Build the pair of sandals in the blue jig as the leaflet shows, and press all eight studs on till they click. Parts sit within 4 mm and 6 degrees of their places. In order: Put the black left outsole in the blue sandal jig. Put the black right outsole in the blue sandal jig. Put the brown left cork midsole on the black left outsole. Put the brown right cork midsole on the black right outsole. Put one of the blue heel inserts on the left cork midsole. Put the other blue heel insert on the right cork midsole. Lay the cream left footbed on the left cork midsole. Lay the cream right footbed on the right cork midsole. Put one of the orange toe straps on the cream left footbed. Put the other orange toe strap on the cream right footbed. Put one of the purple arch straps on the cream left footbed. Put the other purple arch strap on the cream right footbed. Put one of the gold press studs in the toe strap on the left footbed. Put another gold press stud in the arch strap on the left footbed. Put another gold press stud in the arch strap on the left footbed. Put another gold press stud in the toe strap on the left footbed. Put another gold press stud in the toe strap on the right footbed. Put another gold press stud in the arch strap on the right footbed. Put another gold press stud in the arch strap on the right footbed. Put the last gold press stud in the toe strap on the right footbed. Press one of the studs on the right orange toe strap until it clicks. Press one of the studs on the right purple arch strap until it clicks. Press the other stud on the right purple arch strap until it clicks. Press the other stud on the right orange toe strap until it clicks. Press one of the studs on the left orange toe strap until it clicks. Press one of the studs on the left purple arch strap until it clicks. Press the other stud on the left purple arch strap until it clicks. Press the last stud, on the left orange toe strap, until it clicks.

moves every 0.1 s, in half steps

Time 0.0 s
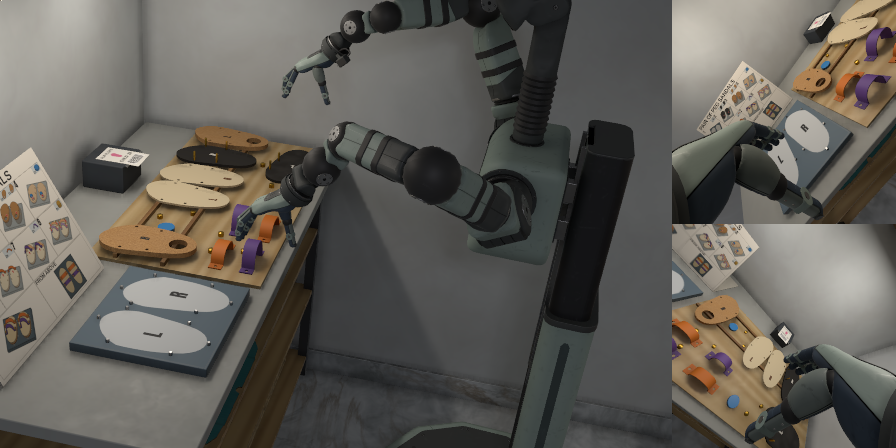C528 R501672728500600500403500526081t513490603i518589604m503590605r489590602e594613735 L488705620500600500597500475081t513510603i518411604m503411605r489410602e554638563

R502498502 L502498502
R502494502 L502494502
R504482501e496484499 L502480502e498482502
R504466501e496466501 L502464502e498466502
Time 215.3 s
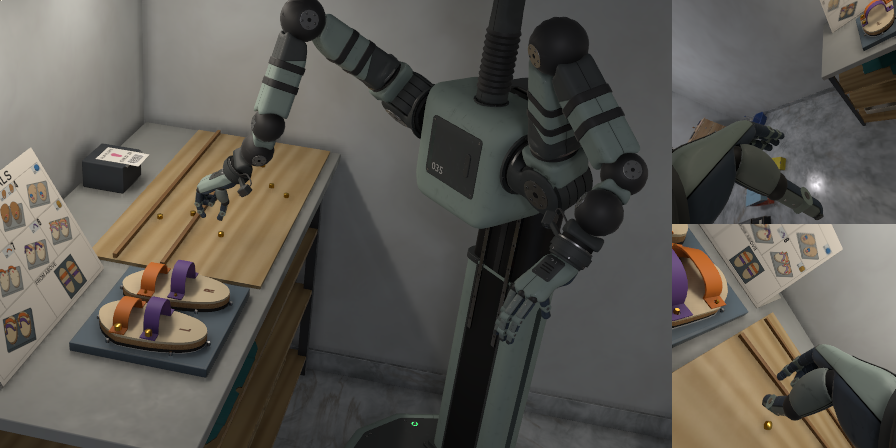C528 R455730685501600509402500519014t512521605i513558606m506537562r492534555e497616691 L592682531500600501583500556081t513510603i518411604m503410605r489410602e599589587

R519560614486500502500
R515562586489500502500
R510556557493500502500
R504534528
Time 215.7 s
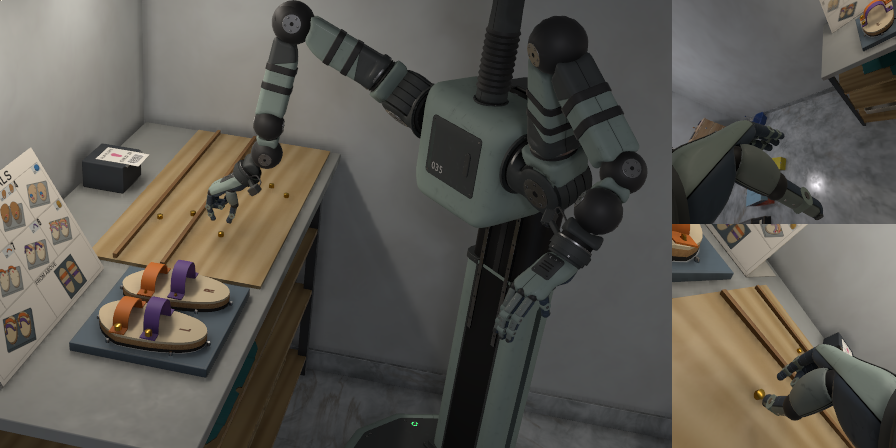C528 R458743704500600501402500519014t512521605i513558606m506537562r492534556e492625710 L592682531500600500583500556081t513510603i518411604m503410605r489410602e598589587

hold
hold
hold
hold
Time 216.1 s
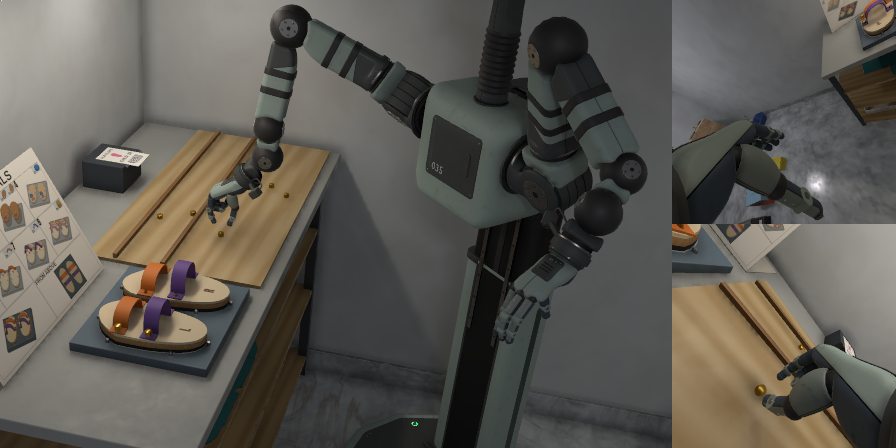C528 R458744705500600501402500519014t512521605i513558606m506537562r492534556e491627711 L592682531500600501583500556081t513510603i518411604m503410605r489410602e598589587

hold
hold
R501500498
hold
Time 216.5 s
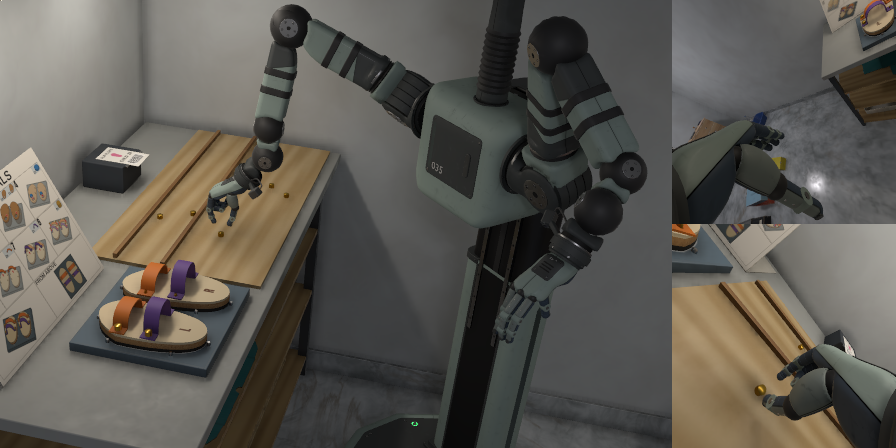C528 R458744705500600501402500519014t512521605i513558606m506537562r492534556e491627711 L592682531500600500583500556081t513510603i518411604m503410605r489410602e598589587

hold
hold
R502516501498500499500
R500534500
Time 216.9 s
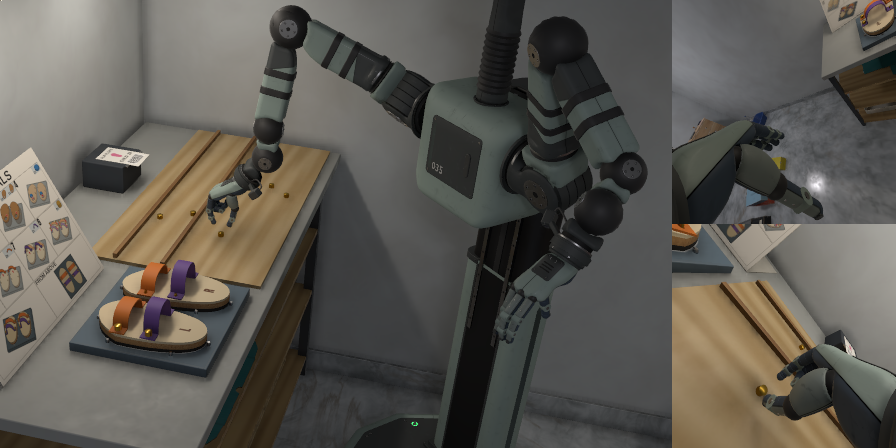C528 R458745705500600500402500519014t512521605i513558606m506537562r492534556e491628711 L592682531500600500583500556081t513510603i518411604m503410605r489410602e598589587

R500536500
R500528500
R504514501
R504504501
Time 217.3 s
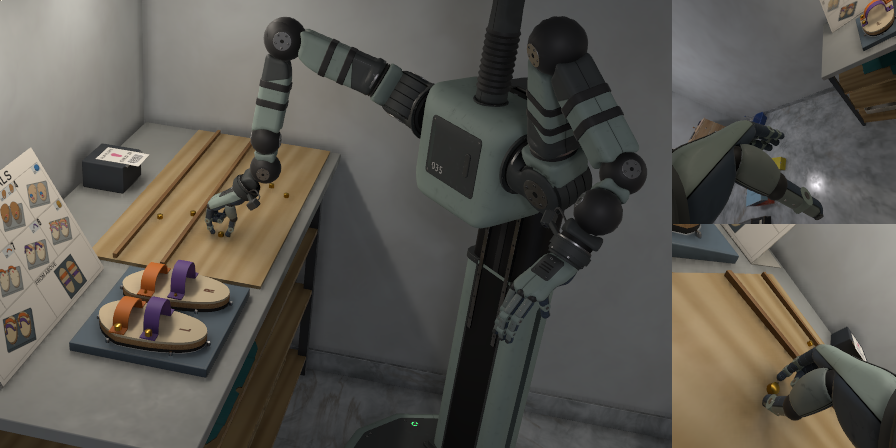C528 R458751705500600500402500519014t512521605i513558606m506537562r492534556e489634710 L592682531500600500583500556081t513510603i518411604m503410605r489410602e598589587

Ri500499500
Ri500499499
Rt500503499i500496499
R504500501t500506500i500493500
R504498501i500495500
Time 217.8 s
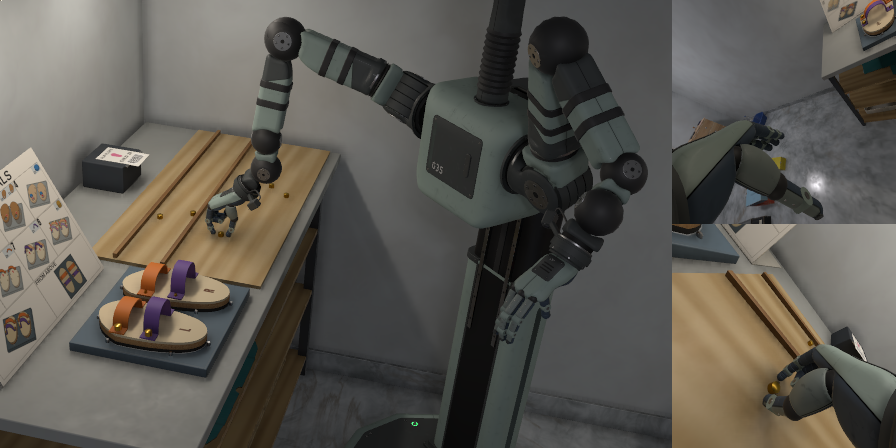C528 R458751705500600500402500519013t512521605i512558605m506537562r492534556e489634710 L592682531500600500583500556081t513510603i518411604m503410605r489410602e598589587

Ri501494500
Rt500505500i501492499
Rt500505500
Rt500505500i501493500
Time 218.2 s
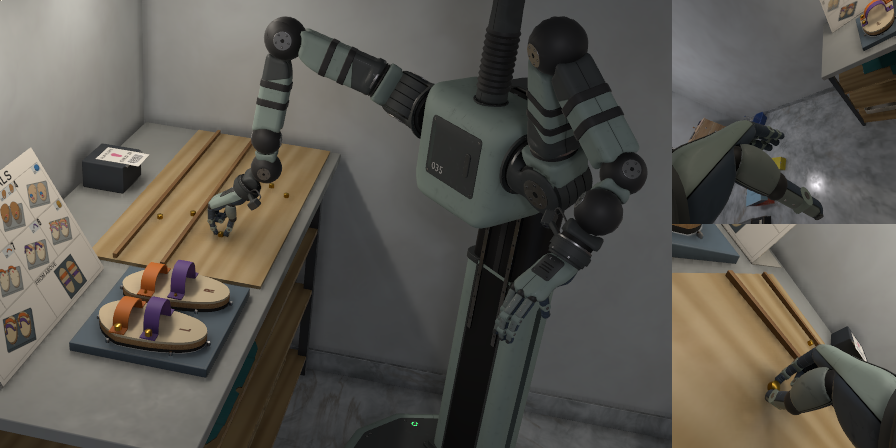C528 R458751705500600500402500519004t512528605i513552606m506537562r492534556e489633710 L592682531500600500583500556081t513510603i518411604m503410605r489410602e598589587

Rt501504499i501495499
Rt501508497i501491497m500500498r500500498
Rt501511496i502489495m500500497
Rr500500497
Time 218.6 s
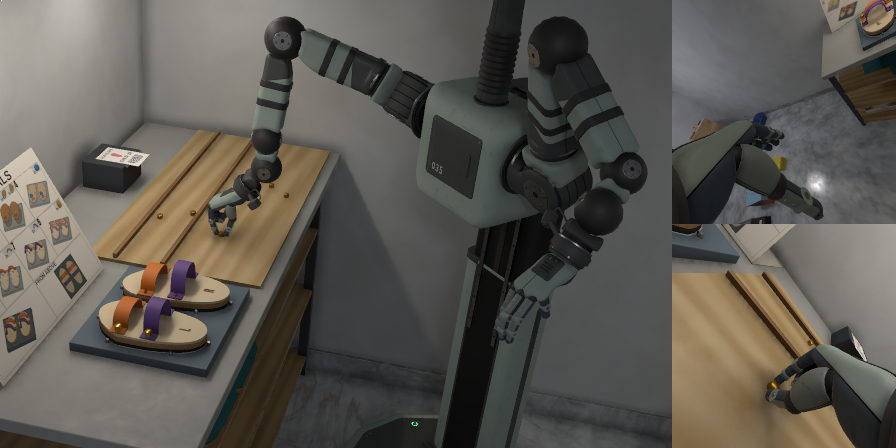C528 R458751705500600500402500519003t513528605i513550606m506537560r492534554e489633710 L592682531500600500583500556081t513510603i518411604m503410605r489410602e598589587

Rt501512496i502488496m500500497
Rm500500497r500500498
R501494498r500500498
R500474493
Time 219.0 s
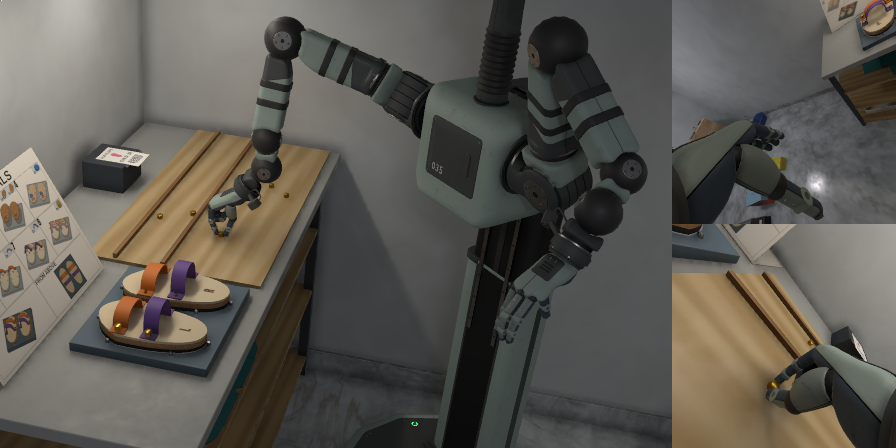C528 R458751705500600500402500519002t513529605i513550606m506537557r492534552e489633710 L592682531500600500583500556081t513510603i518411604m503410605r489410602e598589587

R499452482m500500497r500500498
R493440450
R487436418r500500498
R484442395m500501498r500500498
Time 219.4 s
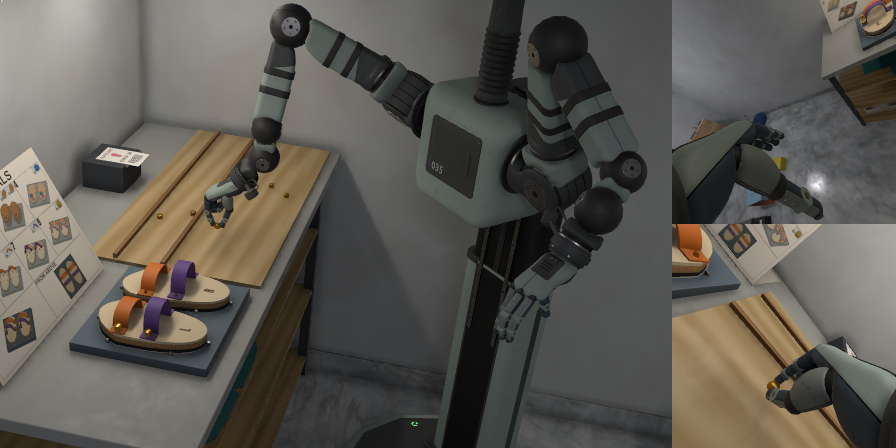C528 R456740694500600499402500519002t513529605i513550606m506537554r492534550e492624704 L592682531500600500583500556081t513510603i518411604m503410605r489410602e598589587

R481448386
R480456383
R480462383r500501499
R482468381
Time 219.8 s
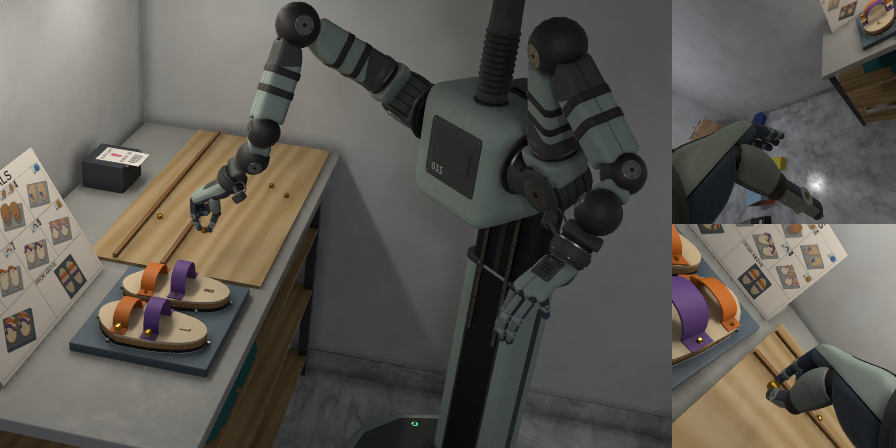C528 R451730669500600500402501519003t513529604i513550606m506538553r492534548e496619685 L592682531500600500583500556081t513510603i518411604m503410605r489410602e598589587

R480472380
R478478379
R478484376r499501499
R480492377
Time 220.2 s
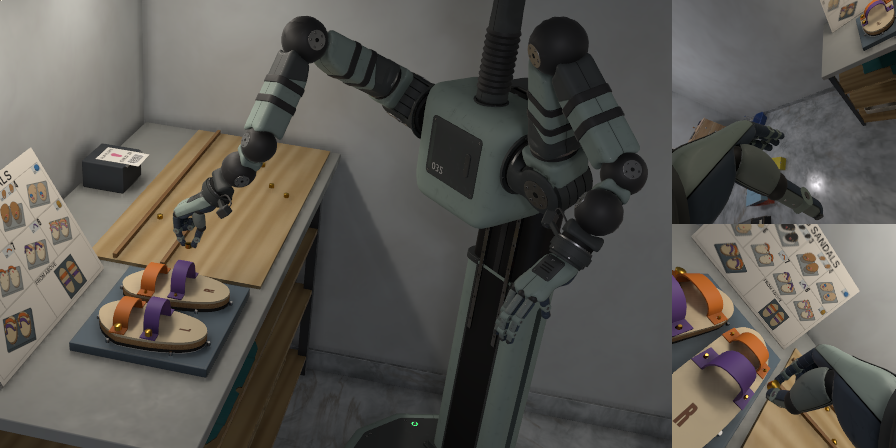C528 R447726642501600500402501519003t513529604i513550606m506538553r492535547e500622668 L592682531500600500583500556081t513510603i518411604m503410605r489410602e598589587

R480500377499500502500
R480516383
R482532394
R485548426
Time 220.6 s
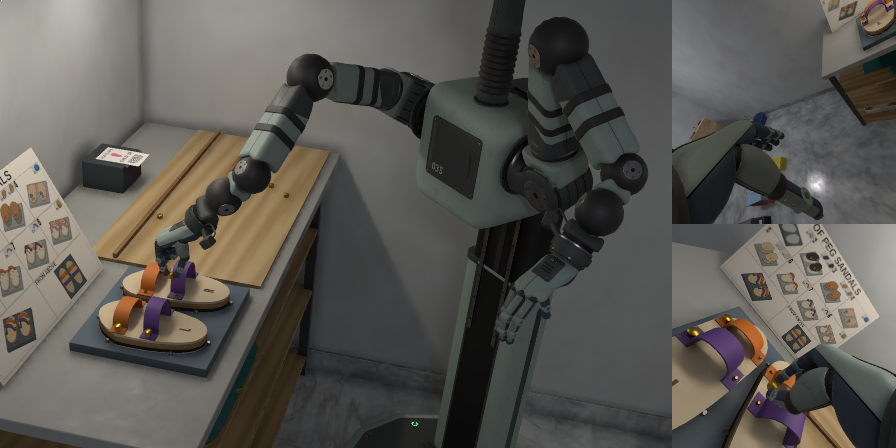C528 R442729617501600500402501519003t513529604i513550606m506538553r491536547e504636651 L592682531500600500583500556081t513510603i518411604m503410605r489410602e599589587

R493552460
R498532486
hold
R499498504
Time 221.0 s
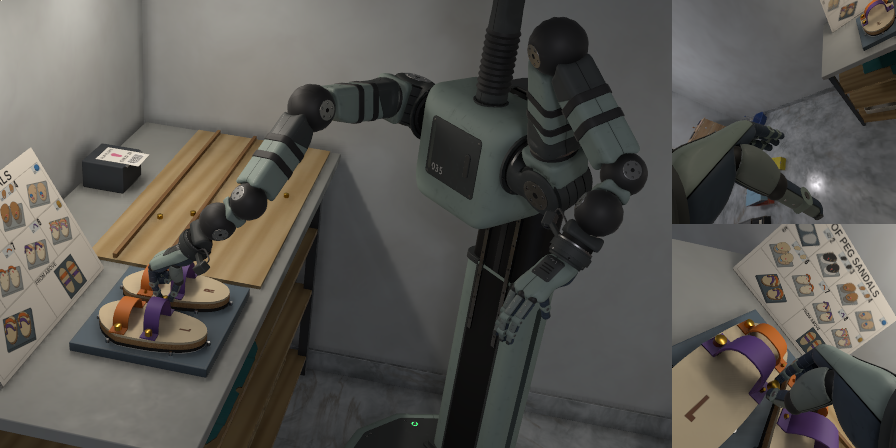C528 R441737611500600500402500519003t513529604i513550606m506538553r491536547e505646647 L592682531500600501583500556081t513510603i518411604m503410605r489410602e599589587

hold
R500500503
R499506502
R499514502
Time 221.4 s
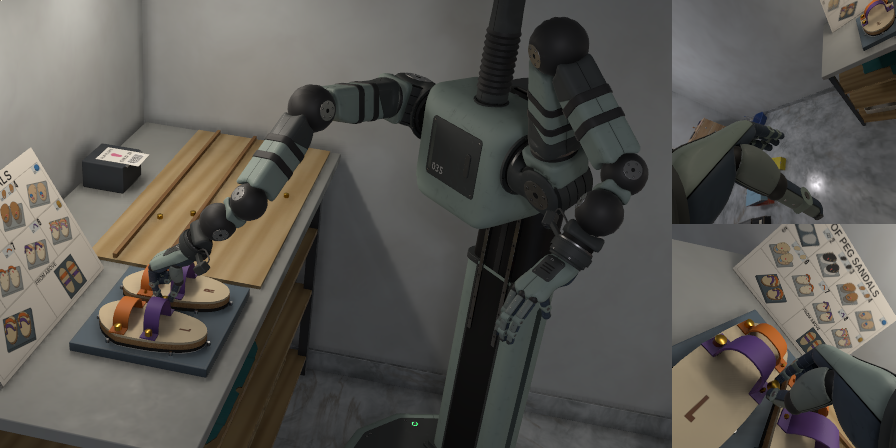C528 R441737611500600499402500519003t513529604i513550606m506538553r491536547e505647647 L592682531500600501583500556081t513510603i518411604m503410605r489410602e599589587

R500516503502502501500
R502514504
R502510504
R502510504
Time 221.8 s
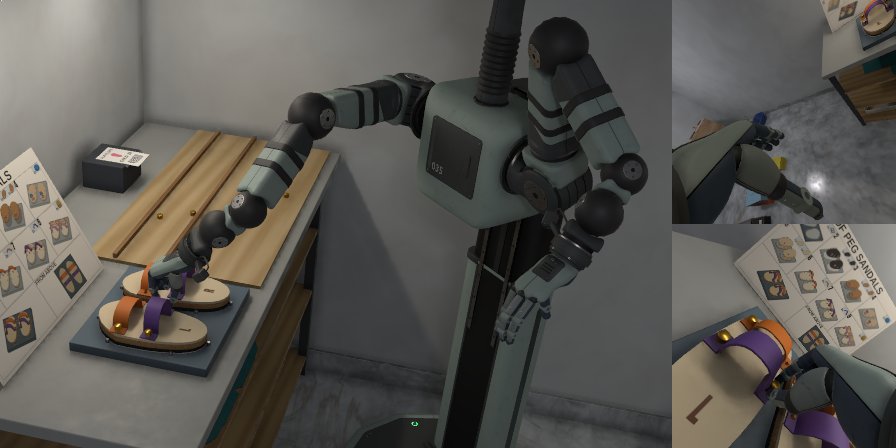C528 R441740611499600500402499520003t513529604i513550606m506538553r491536547e506650646 L592682531500600501583500556081t513510603i518411604m503410605r489410602e599589587

hold
hold
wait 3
R499498504
R498498506
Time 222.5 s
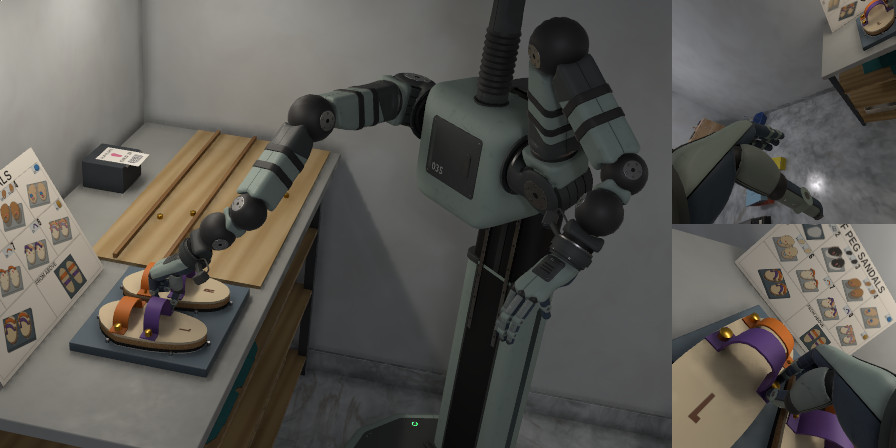C528 R441741611500600500402499520003t513529605i513550606m506538553r491536547e506651646 L592682531500600501583500556081t513510603i518411604m503410605r489410602e599589587

hold
hold
Rt501509498i502491498
Rt500503499i500497499
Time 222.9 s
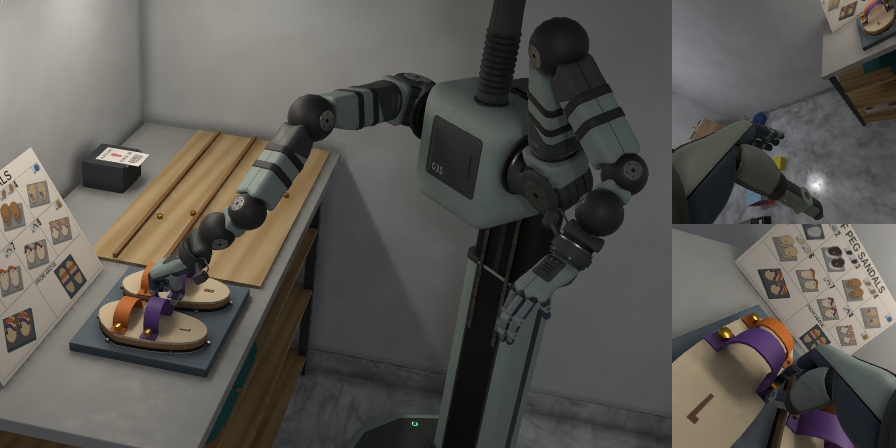C528 R441741611500600500402499520003t513528605i513549606m506538553r491536547e505651646 L592682531500600501583500556081t513510603i518411604m503410605r489410602e599589587

Rt500500499i500501500
R502498504t500500499
Rt500500499i500501500
Ri500501500
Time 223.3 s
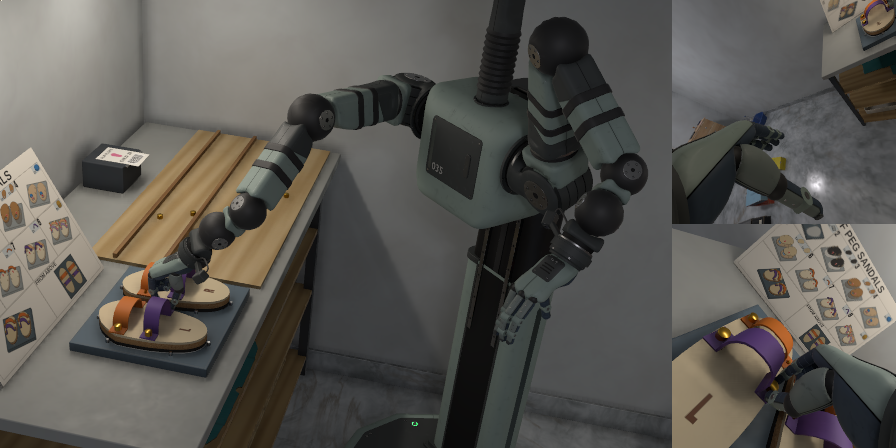C528 R441741611499600500402499520006t513526604i513551606m506538553r491536547e505651646 L592682531500600501583500556081t513510603i518411604m503410605r489410602e599589587

Rt500498500i499503499
Rt500494501i499507500m500499502r500499502
Rm500498504r500499504
Rt500496500m499499506r500500505
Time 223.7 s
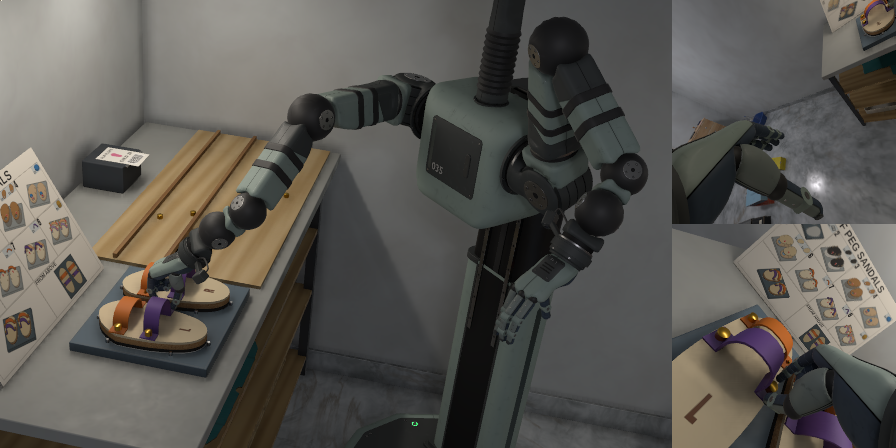C528 R441741611499600500402499520011t512523605i513555605m506537554r491535548e505651646 L592682531500600501583500556081t513510603i518411604m503410605r489410602e599589587

Rt500499500r501499505
Rr501499504
R502494504m500500502r500499504
R500470507m500500502
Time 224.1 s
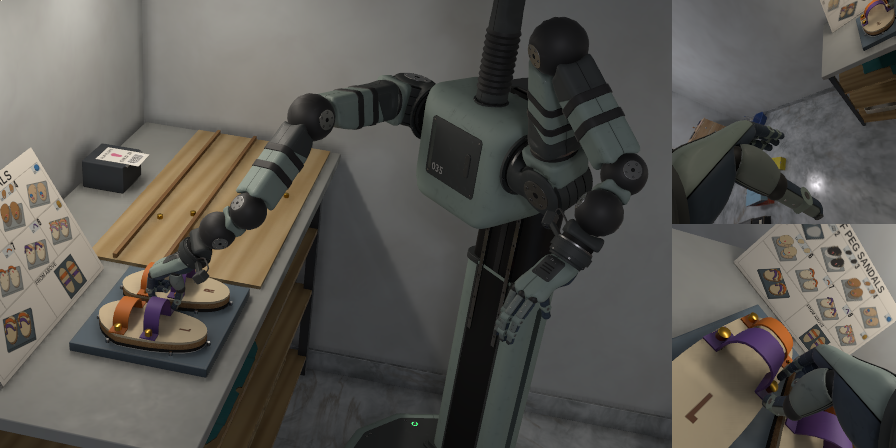C528 R441741611499600500402499520014t512521605i512558606m505536559r492534553e505651646 L592682531500600501583500556081t513510603i518411604m503410605r489410602e599589587

R497444518500504500500
R493434550498512499500m500500502
R486440585498522499500m500500502
R479456612500530500500
